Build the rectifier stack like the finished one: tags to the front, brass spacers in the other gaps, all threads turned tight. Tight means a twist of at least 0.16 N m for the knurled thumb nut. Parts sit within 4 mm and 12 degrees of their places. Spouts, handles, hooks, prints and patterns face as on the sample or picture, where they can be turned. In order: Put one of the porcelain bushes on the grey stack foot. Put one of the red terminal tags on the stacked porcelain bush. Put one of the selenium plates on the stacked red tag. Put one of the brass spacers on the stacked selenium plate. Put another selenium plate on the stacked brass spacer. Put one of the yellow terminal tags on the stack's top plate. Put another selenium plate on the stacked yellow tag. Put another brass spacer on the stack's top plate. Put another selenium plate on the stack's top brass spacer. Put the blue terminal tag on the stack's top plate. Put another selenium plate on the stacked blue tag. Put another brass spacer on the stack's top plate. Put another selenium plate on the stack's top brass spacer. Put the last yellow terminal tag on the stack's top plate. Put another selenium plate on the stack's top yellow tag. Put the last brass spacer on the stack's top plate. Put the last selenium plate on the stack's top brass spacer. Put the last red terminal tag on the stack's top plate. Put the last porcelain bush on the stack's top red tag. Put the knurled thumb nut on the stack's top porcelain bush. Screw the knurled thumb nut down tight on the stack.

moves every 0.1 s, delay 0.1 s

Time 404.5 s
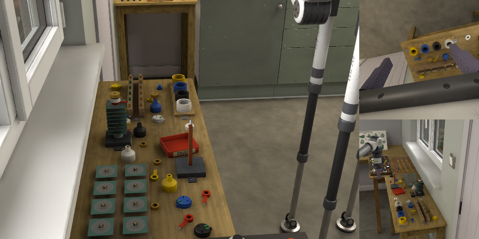C529 R537594640499600500509500400110e596563703

hold
Re495506502
Re487516504
Re480523505
Re484519504
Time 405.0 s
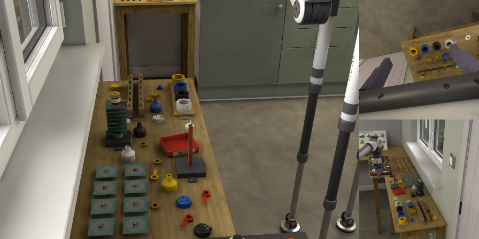C529 R537594640499600500509500400110e594566704

hold
hold
hold
B500502500
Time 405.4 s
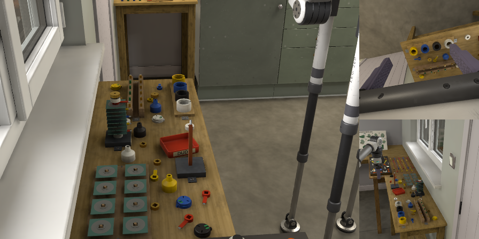C529 R537594640499600500509500400110e589571705

B500506500
B501512500
B501519500
B502525500
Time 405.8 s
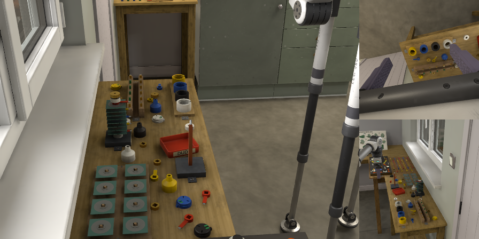C529 R537594637499600500509500400110e590571703

B502531500
B502535500
B502539500
B503542500
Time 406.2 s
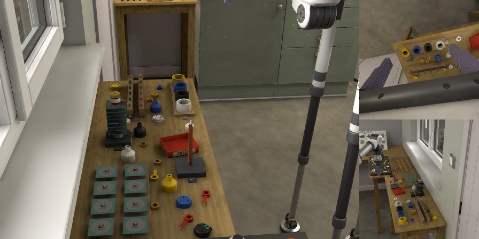C529 R537594624499600500509500400110e590571692

B503544500
B503545499
B502545499
B503544500
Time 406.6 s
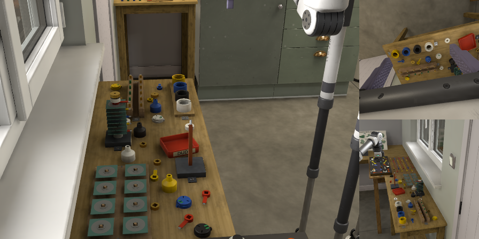C529 R537594607499600500509500400110e590571674

B503542500
B503539500
B502536500
B501531500
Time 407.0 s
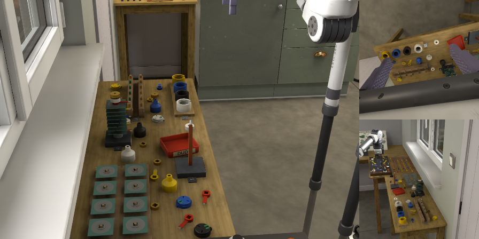C529 R537594590499600500509500400110e590571657

B501525500
B501519500
B501513500
B501507500
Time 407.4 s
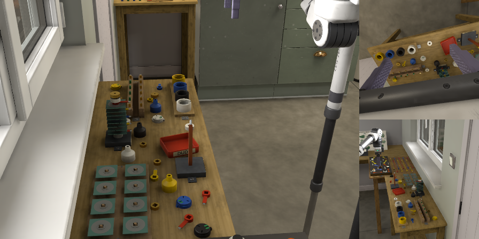C529 R538594580499600500509500400110e591571646

hold
hold
R498505500500502499500e502496499
R497510498500505498493e504493498
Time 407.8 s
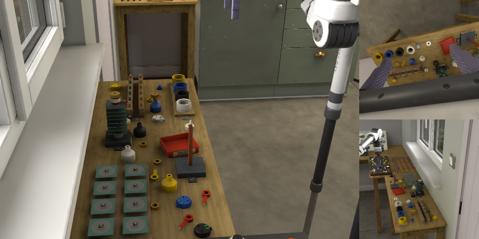C529 R538594580499600500509500400110e591571645

R494520496500509496500e501494498
R491529496500513495486e494499498
R487537495500516494500e489502498
R486540493499517493479e486504498
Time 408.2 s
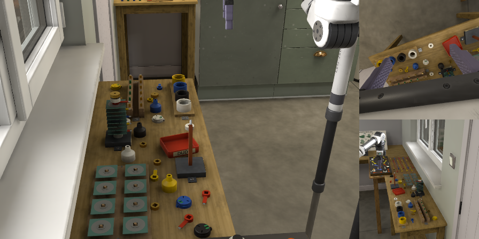C529 R535603578505600500494500400106e590569644

R486541493499518493500
R486541493498518493494
R486542494498519493500
R486541494497519494493
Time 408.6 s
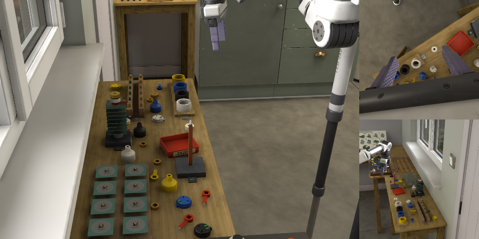C529 R529620575515599495470500405083e584571643

R486541494497518494500
R486541494497518494493e486517499
R485542494496518494500e487518499
R485541493496519494494
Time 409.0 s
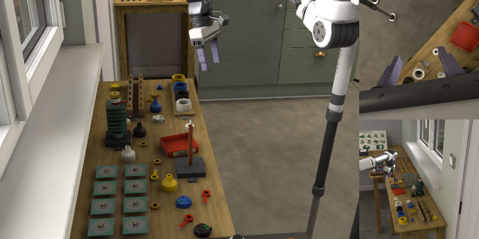C529 R523636573522597487447500416069e578578643

R485541494495518495500
R485541494495518495493
R486542494495518495500
R485541494495519496493
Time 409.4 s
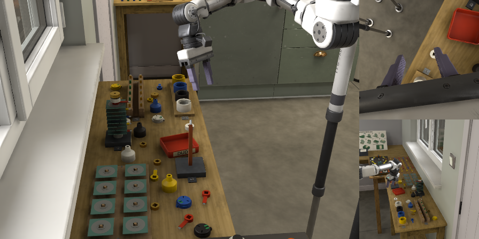C529 R517653571525593474427500432056e573588643

R485541494494519496500
R485541495494518497493
R486539495494517497500
R488534496495515498500
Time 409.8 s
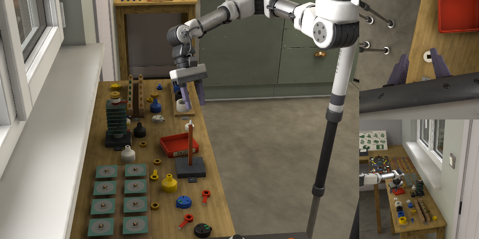C529 R511670568521589461412500452042e572600643

R491525497496511498500
R494516498497507499500
R497508499499504500500
hold
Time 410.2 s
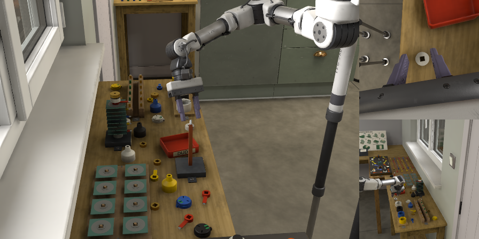C529 R508679567518586453406500465042e572608643

hold
hold
hold
R499503500
R499507501
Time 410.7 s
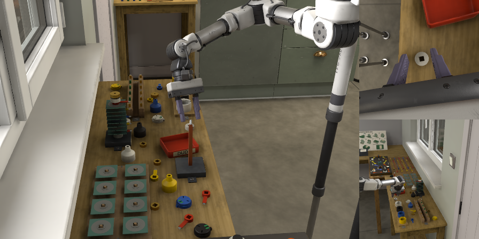C529 R508679567517587453406500466042e572609643

R499512501
R499515501
R499513500500501500500
R499509500
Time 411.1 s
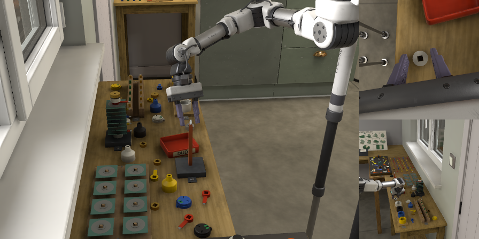C529 R507684568517587453406500466042e572611643

R500504500
R500502500
hold
R500500500500500500479
hold
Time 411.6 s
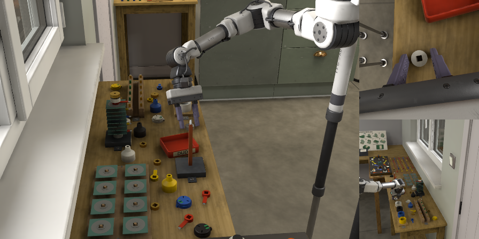C529 R507686568516587453406500467042e571612643

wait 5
R500500500500500500490
hold
hold
hold
hold
R500497500
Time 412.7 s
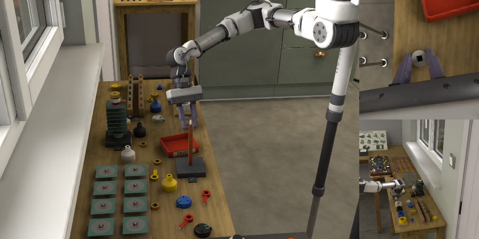C529 R507686568516587453406500467029e571612643

R500492499
R500482496
R499473491500501500500
R499467479500503500500
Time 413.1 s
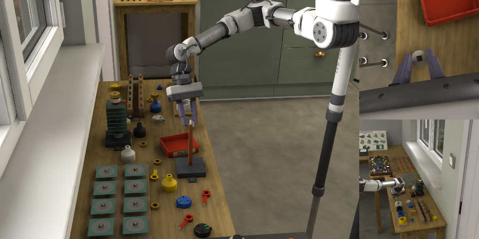C529 R507681567516587453406500467029e572611643

R499465467499504500500
R499465457500505500500
R499466452500506500500
R499466449500506500500
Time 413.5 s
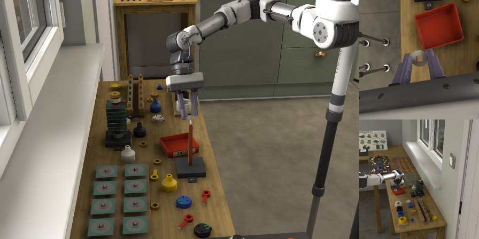C529 R507667553513587452404500473029e567603641

R499467449499506500500e475475481
R499467449499506500500e474474478
R499467449500506500500e475477478
R498467450500507500500e474478474
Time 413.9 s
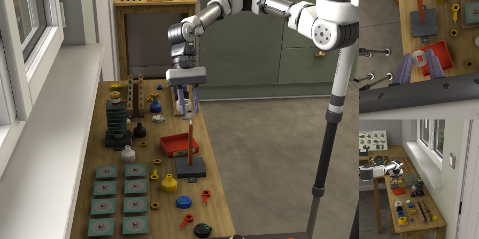C529 R506654532509587451402500481029e557594634

R498470451500506500500e476477473
R499477456500506500500
R499485461499505500500
R499495474
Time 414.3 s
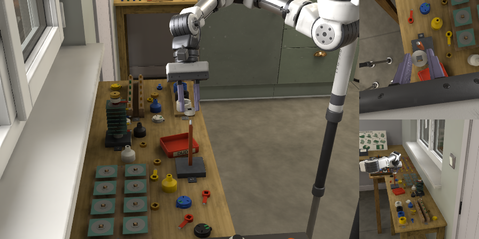C529 R506643513505587451401500489029e547585623

R499501485499502500500
R500503494
R500501498
R500500500
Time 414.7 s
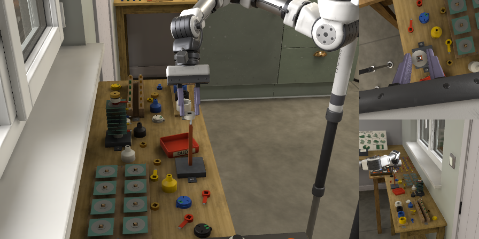C529 R506643507504586450400500492029e543583618

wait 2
R501501500
R501503500
R502507500
R502511500
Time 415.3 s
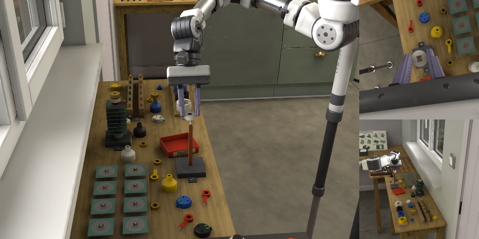C529 R506644508504586450400500492029e543583618

R502515500
R501519500
R500525500
R500531500
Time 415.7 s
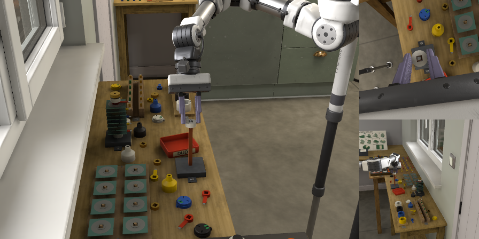C529 R506650508504586450400500492029e543586618

R500537500
R500540500
R500542500
R500542500
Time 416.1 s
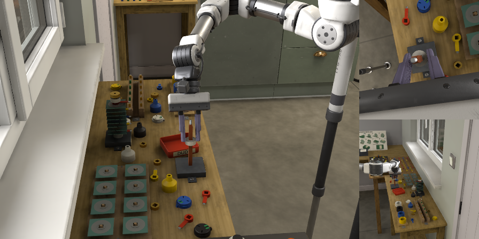C529 R506665507504586450400500492029e541592617

R500537500
R501531500
R501521501
R500512500
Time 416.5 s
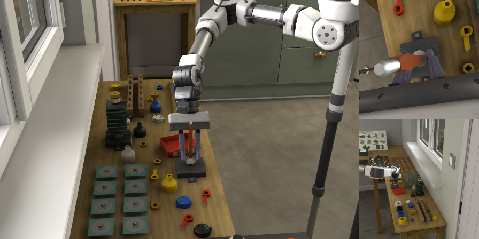C529 R506679507504586450400500492029e539600616

R500504500501500500500
R500501500
hold
hold
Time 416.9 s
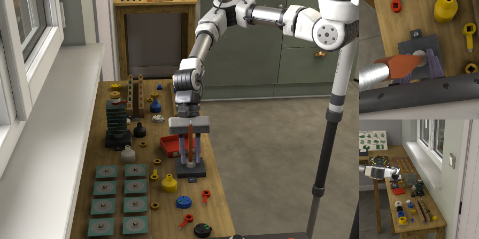C529 R506681507504587450400500492029e539601615

R500500500500500500511
hold
hold
hold
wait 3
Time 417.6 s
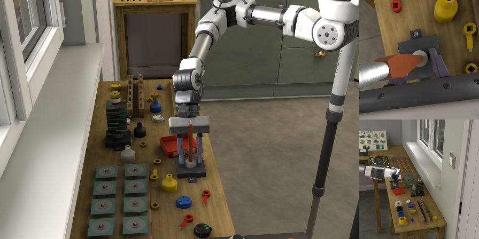C529 R506681507504587450400500492040e539601615

hold
R500494502
R500486503
R499473506
R499462509
R499452511
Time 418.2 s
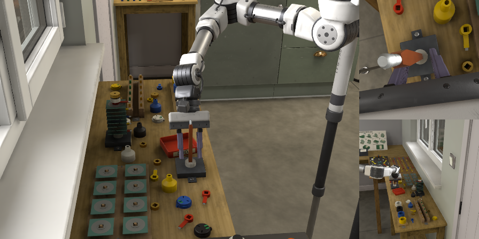C529 R506676509504587450400500492040e540598617

R499448512
R498446512
R499448511
R501454504500501500500
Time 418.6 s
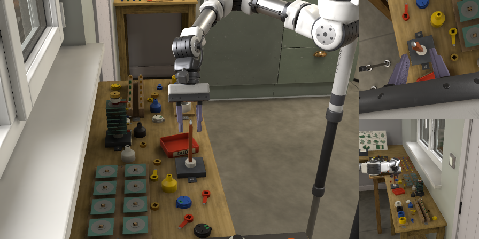C529 R506656513504587450400500492040e545589622

R503464493500502500500
R507479477500504500500
R510492463500506500494
R512501453500507500500
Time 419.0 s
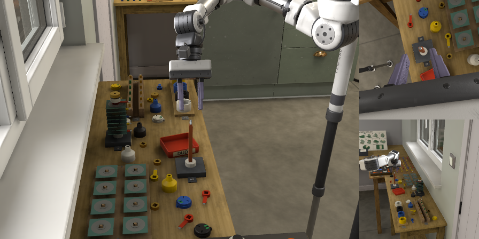C529 R507641511502587450400500495040e547581621

R513505449500507500500e479480461
R513508448500507500500e479482458
R513510451500507500500e478498460
R510517460500506500500e480508466
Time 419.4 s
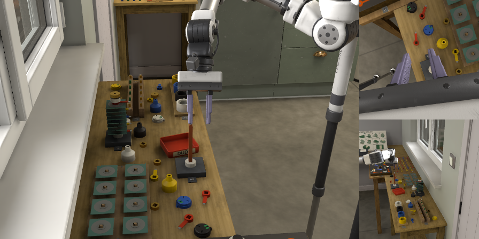C529 R512642492498587450400500505034e538573606

R508525471499506500500
R504535483499505500500
R503542493500504500500
R500546499500503500500
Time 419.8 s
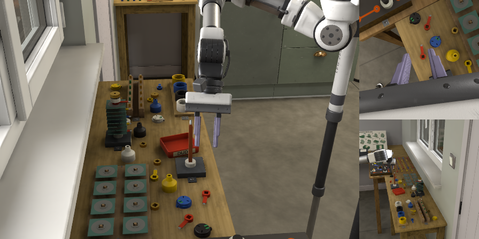C529 R515652479494587450401500513034e532576594

R500546500500503500500
R500544500500503500500
R500539500
R500529501500502501500
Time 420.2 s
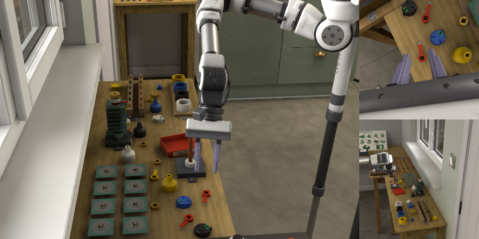C529 R515670478492587451401500517034e528584590

R500518501
R501508500
R500503500
hold
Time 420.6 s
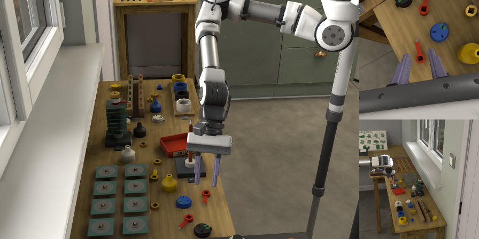C529 R515679478490587451402500519034e527589589

hold
hold
R500503500
R500508500
R501514500
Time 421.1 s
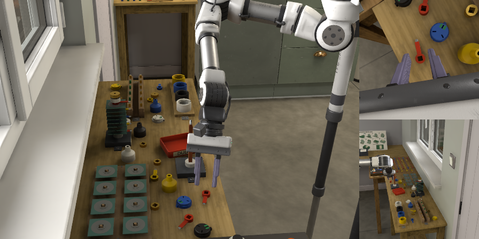C529 R515679478490587451402499519034e527589589

R501516501
R501514500
R500510500
R500505500
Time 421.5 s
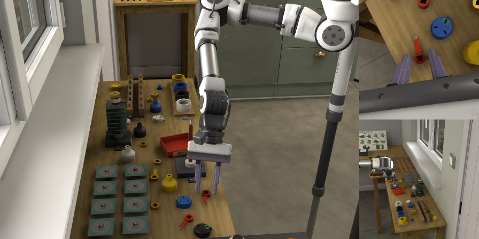C529 R516685478490587451402499519034e526593588

hold
hold
R500500500500500500479
hold
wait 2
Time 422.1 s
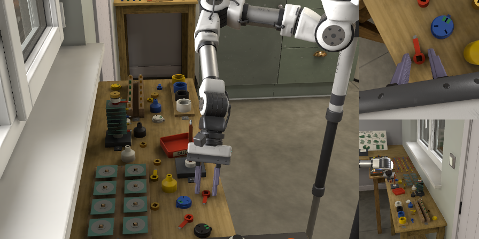C529 R516686478490587451402499519034e526594588

hold
hold
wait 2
R500497500500500500490
R500493500
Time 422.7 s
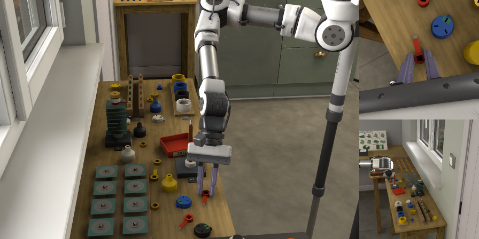C529 R516686478490587451402499519020e526594588

R500488500500497500500
R500484500500494499500
R500480500500489499500
R501478500500485500500
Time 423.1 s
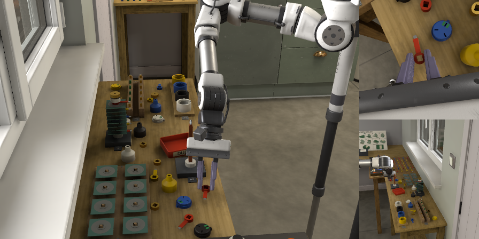C529 R516681478493587451401500513020e526591589

R501477500500482500500
R501478500500481500500
R501478500500480500500
R501478500499480500500
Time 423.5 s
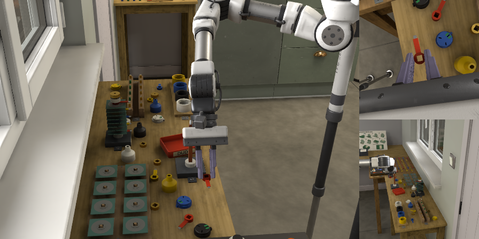C529 R516672478505587451401500489020e527589591

R502478500500480500500
R502479501500480500500
R501479503500479500500
R499481505499480499500
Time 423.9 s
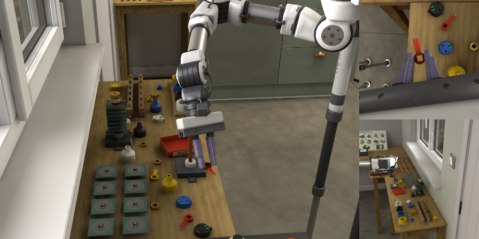C529 R517663479519587454408500462020e527593592

R497483509500480499500
R496485513500480500500
R496486516500480500500
R495487518500480500500
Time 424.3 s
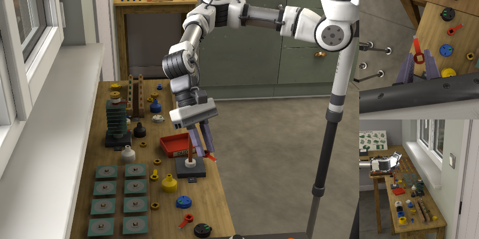C529 R516656483531586461422500438020e527595592

R494487518500480500500
R494487518500480500500
R495487518500481500500
R495487518500481500500
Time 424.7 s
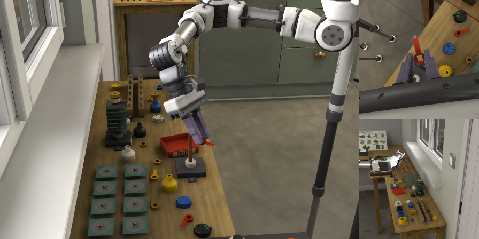C529 R514651490541586470442500419020e527596591

R494487518500480500500
R494488518500480500500e498492492
R494487518500480500500e499490493
R494487519501480500500e499492493
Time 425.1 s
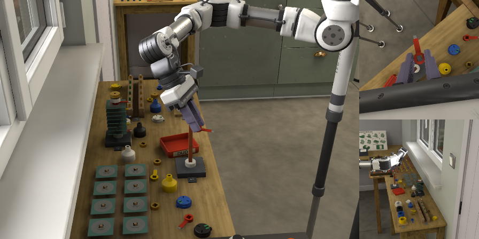C529 R511646498547586482466499406020e526595589

R494489518501480500500
R493492518500481500500
R494497516500482500500
R495501515500484500500
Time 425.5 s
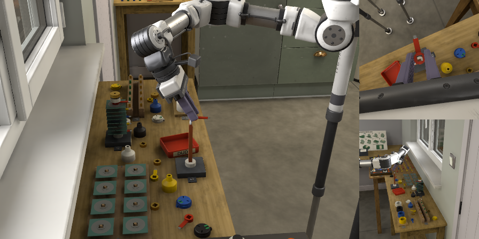C529 R509642505550586496492499400020e525592586

R497504510501488500500e499498495
R498504507500492500500e500493497
hold
R499501501
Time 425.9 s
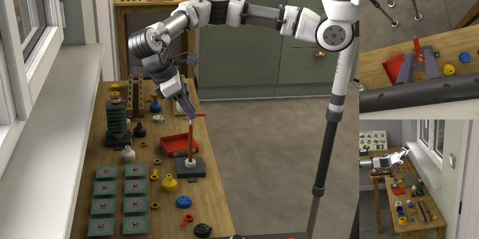C529 R508643509550586504508500400020e525592584

hold
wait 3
R500501500
R500503500
R501507501
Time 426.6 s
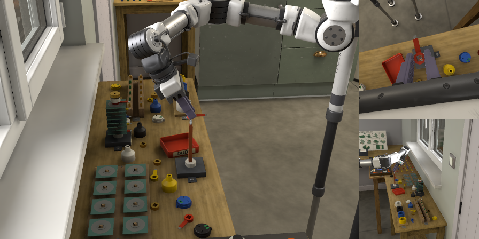C529 R507643509550587503508500400020e525591584

R501510501
R500514501
R500518500
R500523500
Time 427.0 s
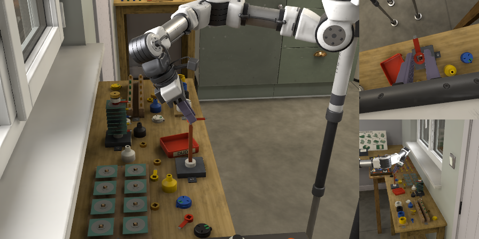C529 R508647509550586503508499400020e525593585

R500528500
R500534500
R500538500
R500540500
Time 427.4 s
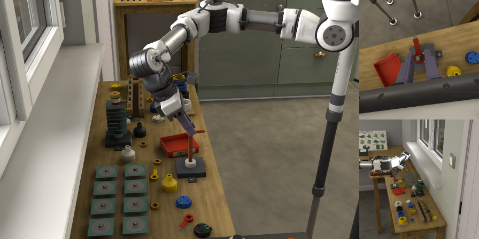C529 R508658509550586504508500400020e525599585

R500539500
R500535500
R500528500
R500519500
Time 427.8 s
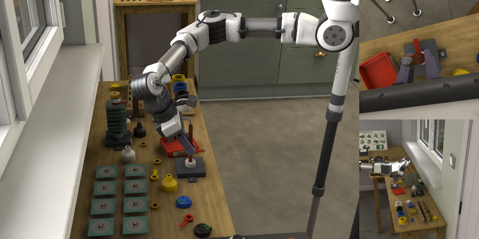C529 R507673509550586503508500400020e524607584

R500510500
R500504500
hold
hold
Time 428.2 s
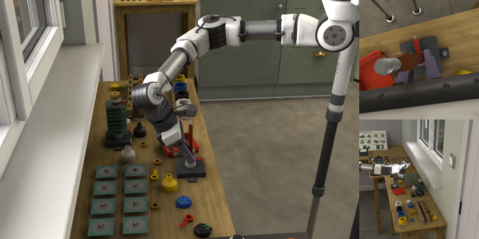C529 R507679509550587504508500400020e524610583

R500500500500500500512
hold
hold
hold
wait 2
